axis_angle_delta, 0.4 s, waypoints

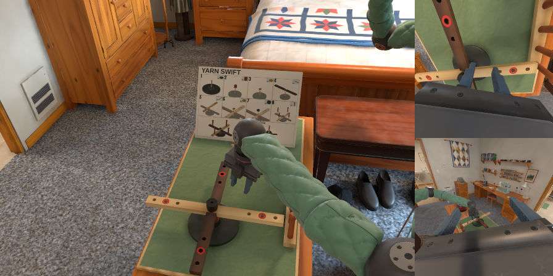R 595 -43 668, 37 93 -7, 90 -33 28, 110. L 698 457 163, 12 2 -99, -99 11 -12, 37. Camera 365 1142 964, 42 -66 -62, -86 -50 -6

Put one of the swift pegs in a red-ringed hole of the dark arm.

right position: 0.0 0.0 0.0
left position: -5.2 -5.7 0.7; rotation: -0.16 -0.15 0.98 41.3
